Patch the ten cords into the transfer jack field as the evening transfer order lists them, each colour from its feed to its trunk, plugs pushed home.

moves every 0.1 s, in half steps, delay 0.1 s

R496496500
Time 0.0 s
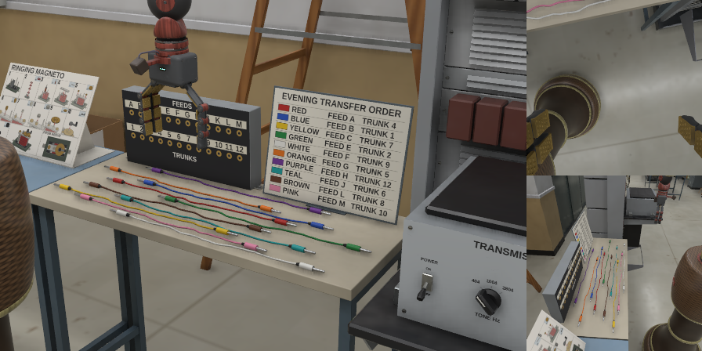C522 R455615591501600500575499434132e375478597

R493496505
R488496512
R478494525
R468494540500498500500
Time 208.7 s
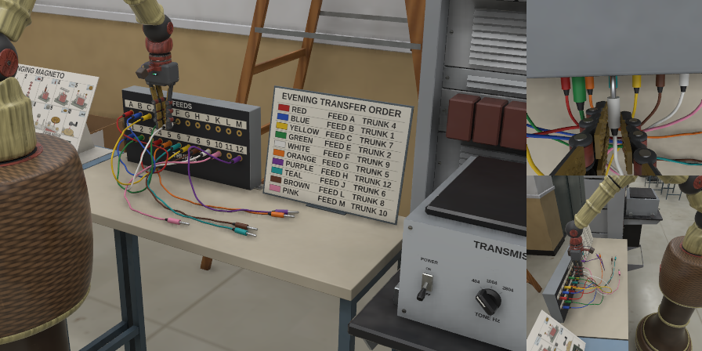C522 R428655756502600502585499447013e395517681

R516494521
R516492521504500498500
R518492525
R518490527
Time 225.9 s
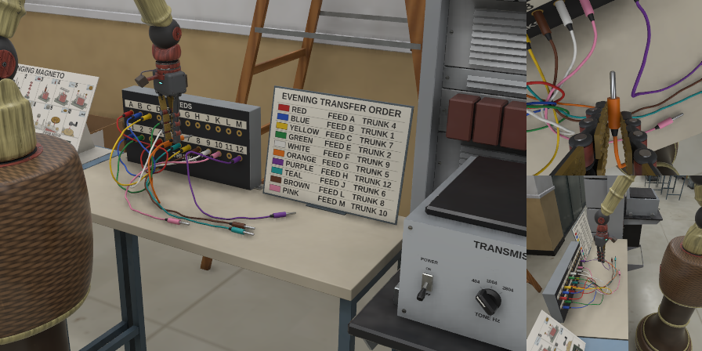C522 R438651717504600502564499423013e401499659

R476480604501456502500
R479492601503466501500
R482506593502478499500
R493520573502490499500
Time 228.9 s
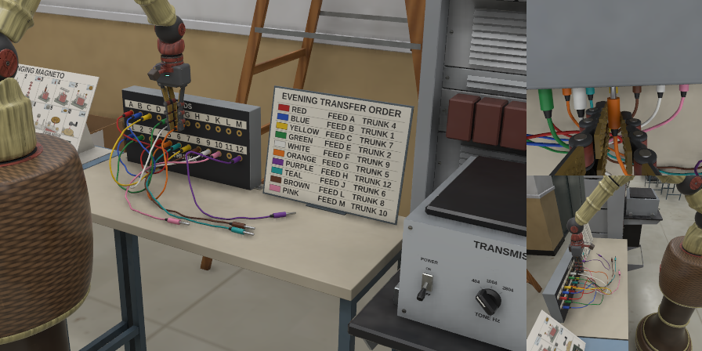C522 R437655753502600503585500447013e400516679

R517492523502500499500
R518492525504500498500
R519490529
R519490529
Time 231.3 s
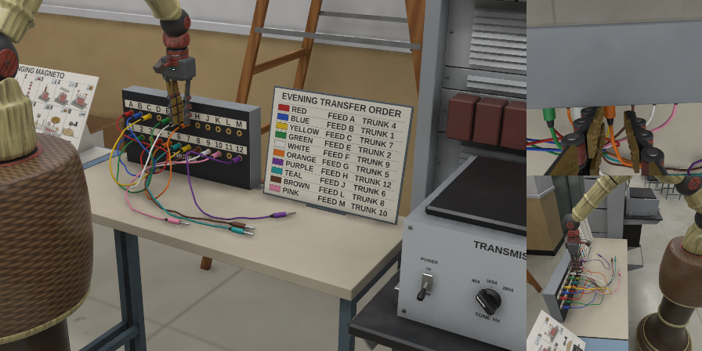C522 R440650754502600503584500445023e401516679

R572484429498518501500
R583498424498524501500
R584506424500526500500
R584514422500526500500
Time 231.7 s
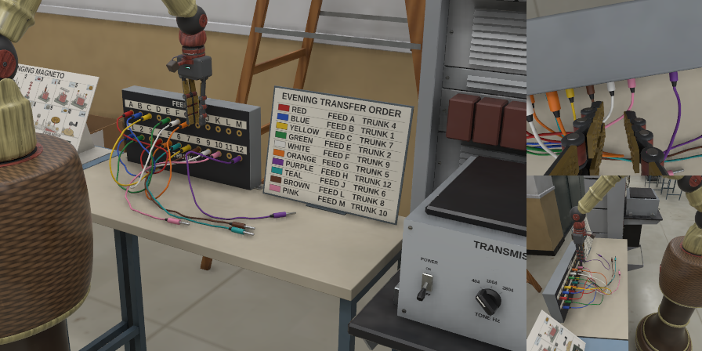C522 R455648740502600503576500434023e408511672

R583520420499526498500
R583526420499526498500
R584530422499526498500
R585530421500526500500
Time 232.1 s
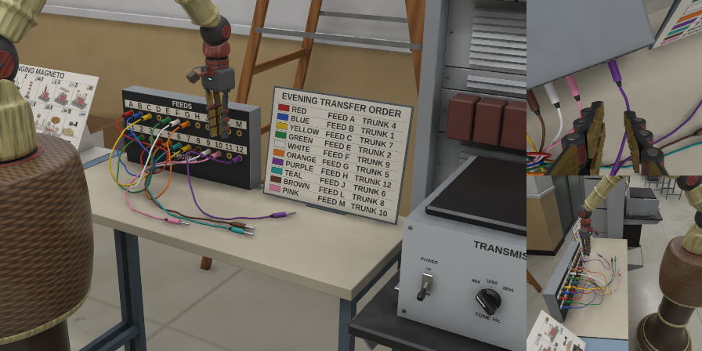C522 R472653725503600502562500422023e417512665

R585530421500524500500
R585530421501526497500
R584530422501526497500
R584530422499526498500
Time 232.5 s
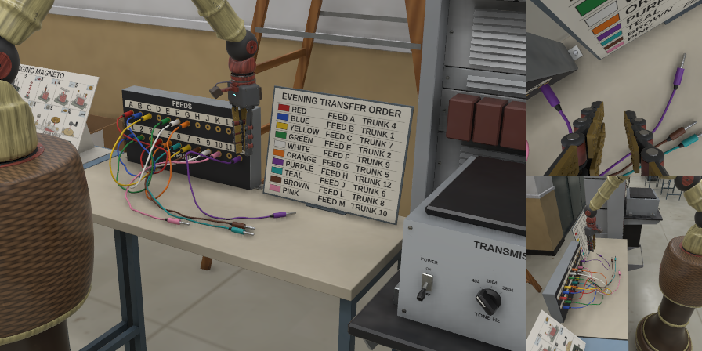C522 R489660709503600502547501412023e428517658

R582530423499524498500
R582530427499522498500
R572528431499518498500
R555520447499512498500
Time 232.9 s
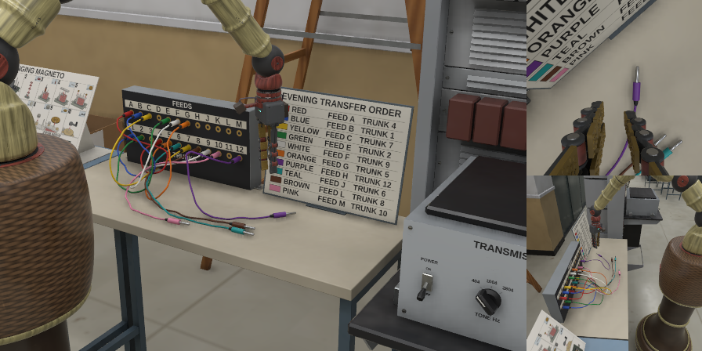C522 R506667693503600502532501405023e439523651

R536510467501506497500
R515502485
hold
hold
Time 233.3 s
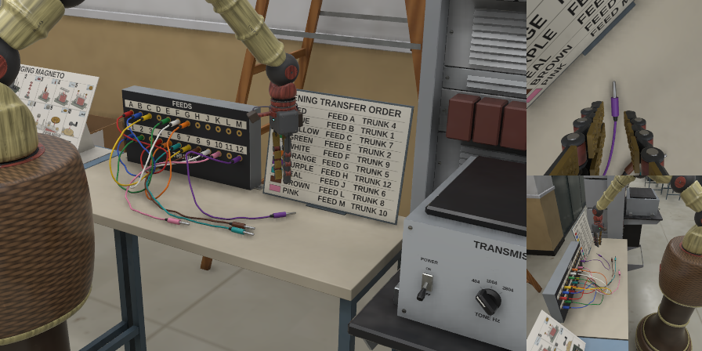C522 R513670687504600502528501404023e444527647

hold
hold
R496496500
R494496501
hold
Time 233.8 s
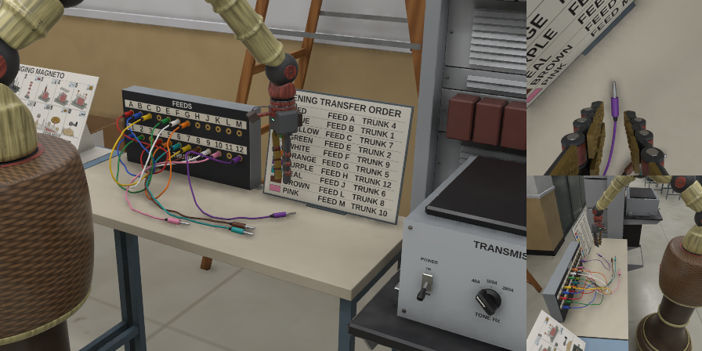C522 R513670687504600502528501404023e444527647

hold
hold
R493508499
R488524497
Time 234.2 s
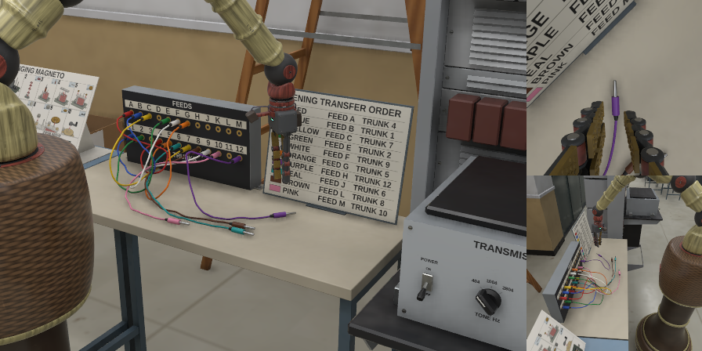C522 R512670687504600502528501404023e444527647

R480550494498502501500
R477566493
R474578492
R480574494
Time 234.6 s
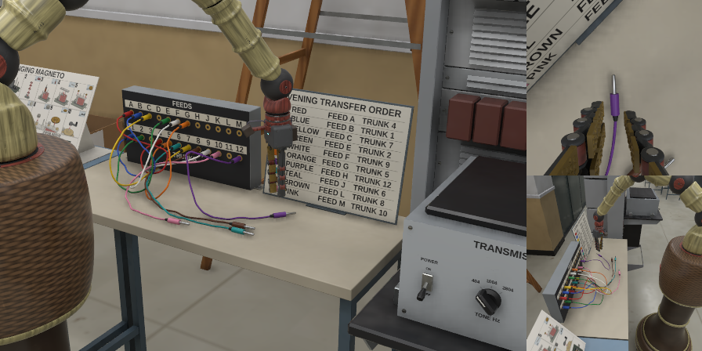C522 R509681686503600501527500404023e446533649

R486564493
R492548497
R495530498
R497516499
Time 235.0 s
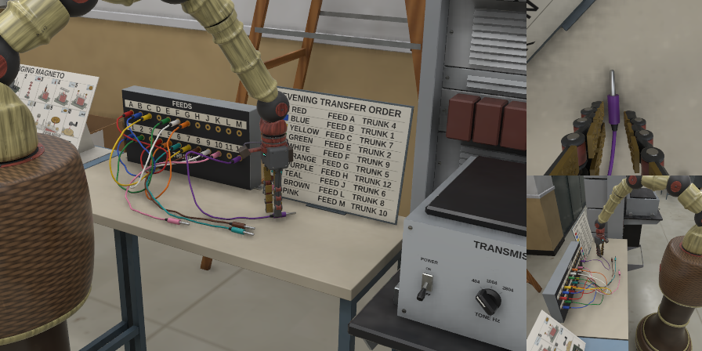C522 R507694686503600501527500404023e448542650

hold
R497498499
hold
hold
R498498501499500498477
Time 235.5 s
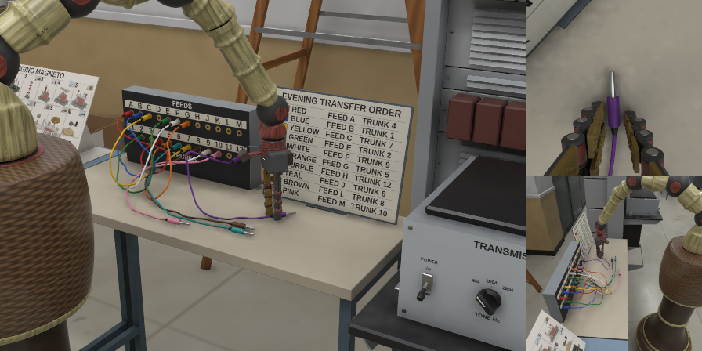C522 R507695686504600501527500404023e448544651

hold
R497498499500500500500
hold
hold
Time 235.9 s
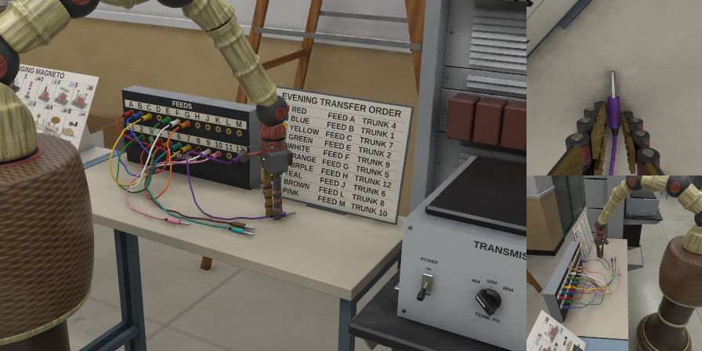C522 R507696686504600501527500404014e448544651

hold
hold
hold
R496488500
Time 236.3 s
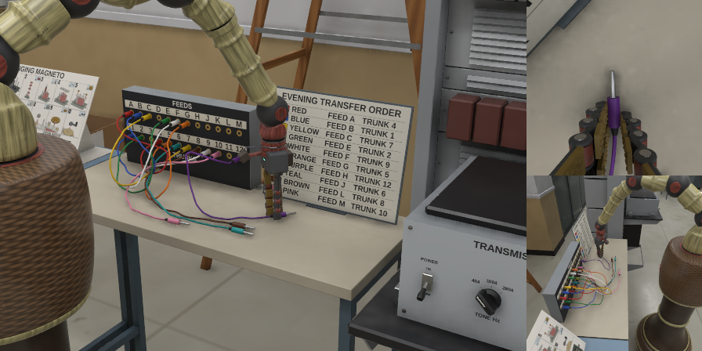C522 R507696686504600501527500404013e448544651

R496476500
R493450503500498500500
R488424507500496500500
R478398514500494500500
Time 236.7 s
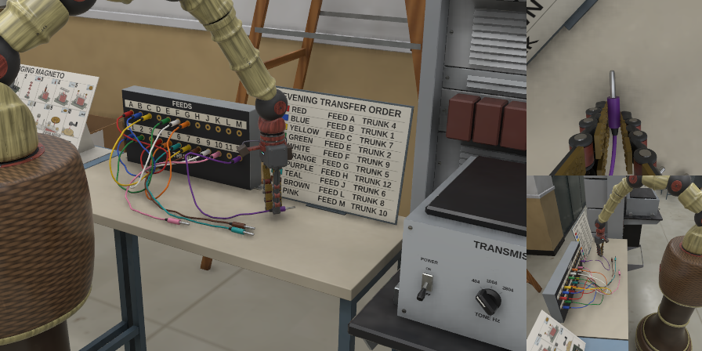C522 R506690686504600501528500404013e447540650

R466390522500490500500
R453398532498486501500
R438416543498480501500
R422436556499476503500
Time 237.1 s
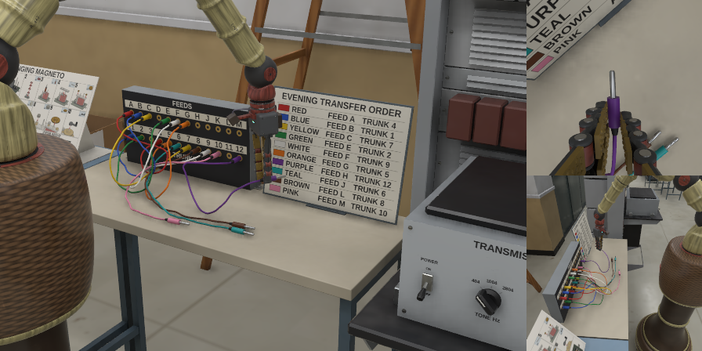C522 R499670691505600501536499407013e439524650

R411450565499472503500
R403458569499470503500
R403460569500468500500
R404462570501468502500
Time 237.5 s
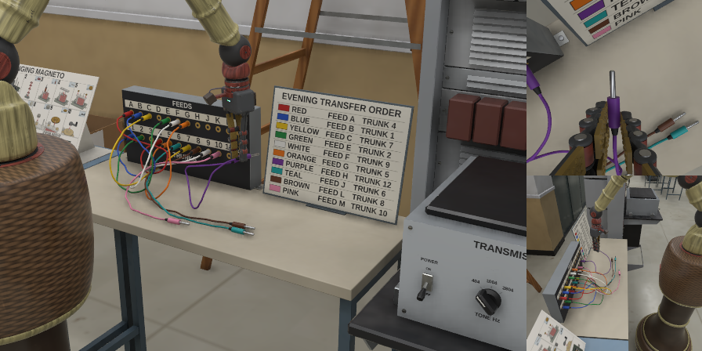C522 R482660705504600501553499415013e427514655

R404462570501468502500
R407462571501468502500
R408462575501468502500
R408464575501470502500
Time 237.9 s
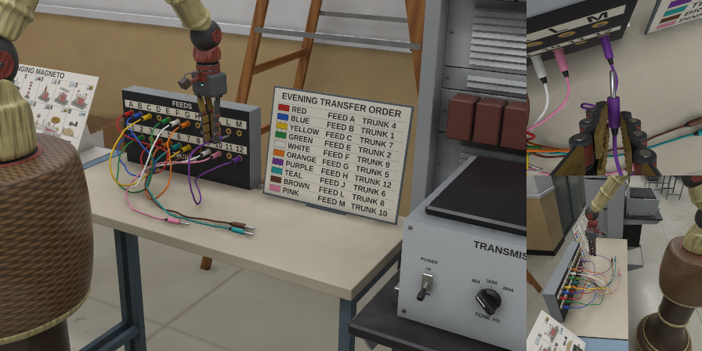C522 R462653720504600502571498430013e415508661

R410470574501472502500
R418484571501478502500
R430502565501484502500
R455520552
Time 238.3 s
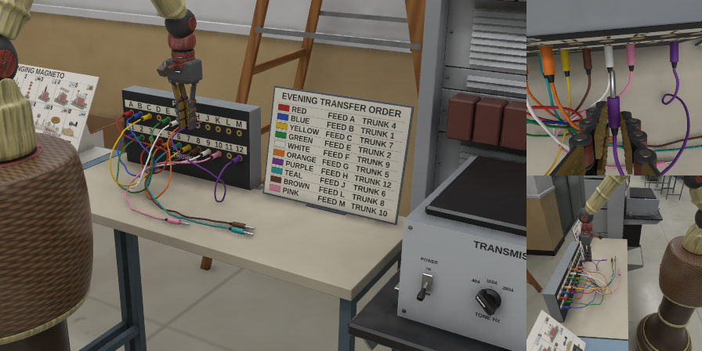C522 R445648736503600502582498443013e404506667

R480530539
R498528521
R504518509
R504504500
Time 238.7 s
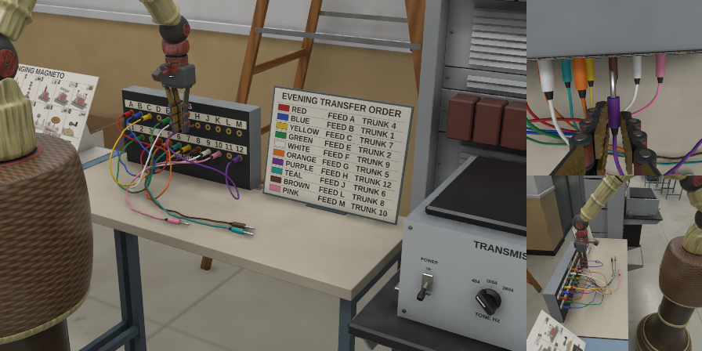C522 R441654744503600502584499445013e402512674

R501498497
hold
hold
hold
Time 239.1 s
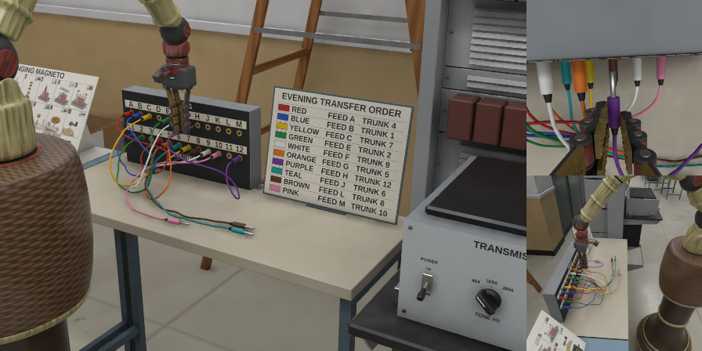C522 R441655744503600503584499445013e402513674

hold
hold
R504496494
hold
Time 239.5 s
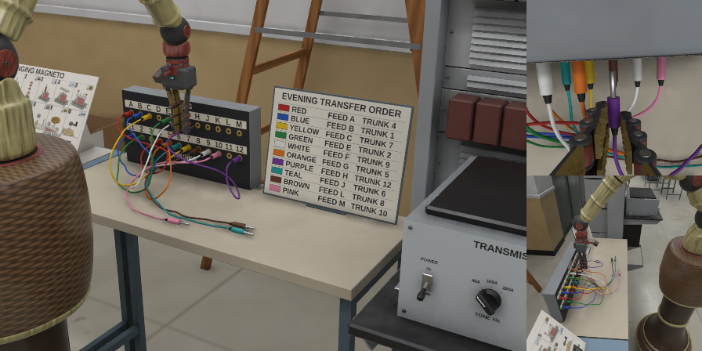C522 R441655744503600503584499445013e402513675

hold
hold
R503496501500498500500
R504496505
R508496509499498503500
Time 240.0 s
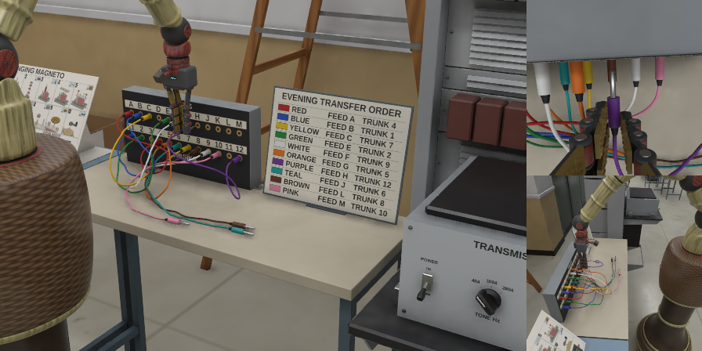C522 R442655744503600503584499446013e403513674

R510496513
R514496518
R516496521502500499500
R516494521
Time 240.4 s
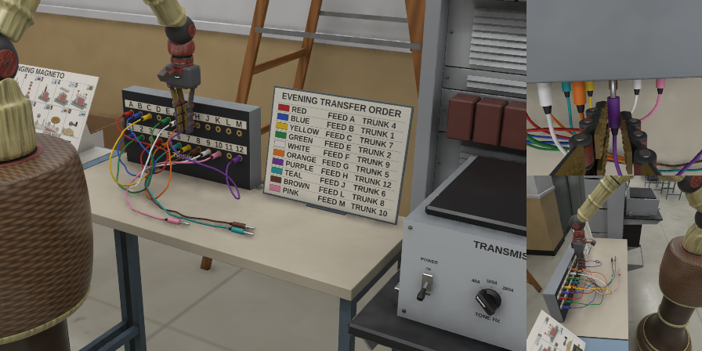C522 R444655747501600502584500446013e404516676

R516492521504500498500
R518492527
R519490529
R519490529505500496500
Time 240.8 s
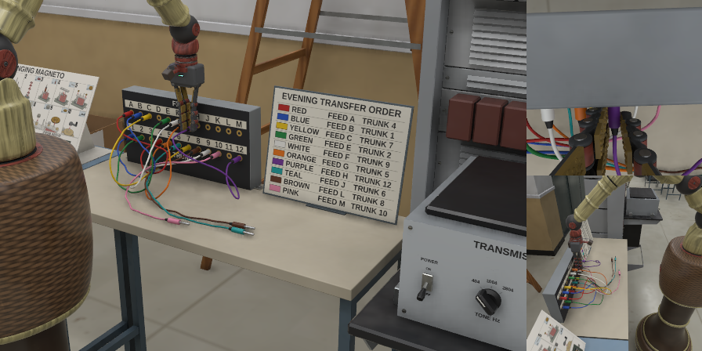C522 R446655750501600502585500447013e406519678

R514490522
R509492511
R506492508505500498500
R503494503504500498500
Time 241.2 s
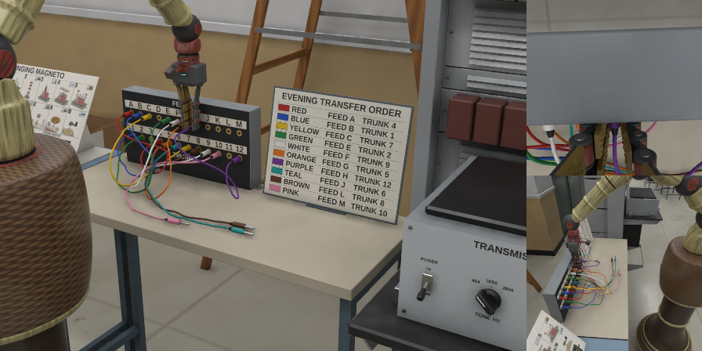C522 R447655752502600501585499447013e406521680

R500496496
hold
R498496496502500499500
hold
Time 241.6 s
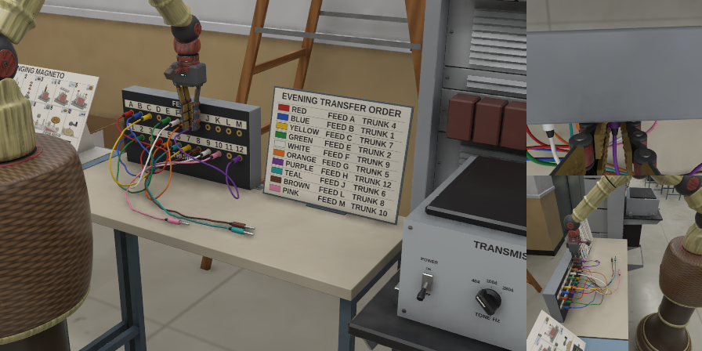C522 R447655752502600502585499447013e406520679

hold
R500496496500500500510
hold
hold
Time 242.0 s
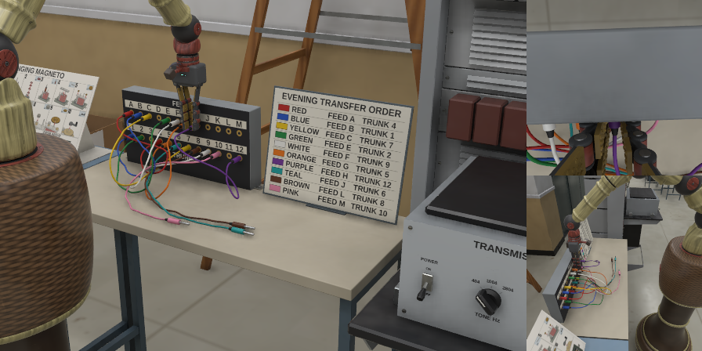C522 R447655752502600502584499446013e406520679

hold
hold
hold
R498490496
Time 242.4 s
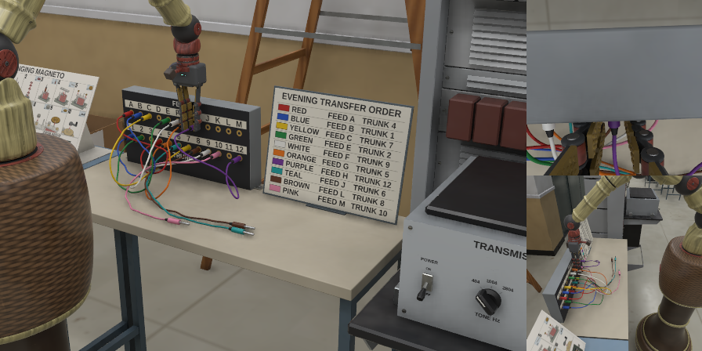C522 R447655752502600502584499446023e406520679

R497480493
R498466481502504499500
R505458463500508500500
R517462440500518500500
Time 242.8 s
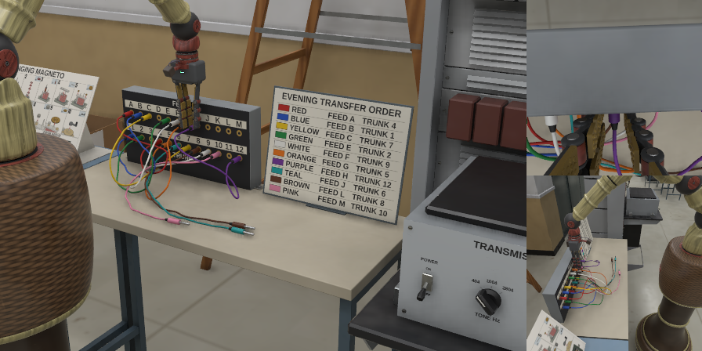C522 R447652751502600502584499446023e405517677

R530476419500532500500
R539492404500544500500
R543498400500550500500
R543506400500552500500
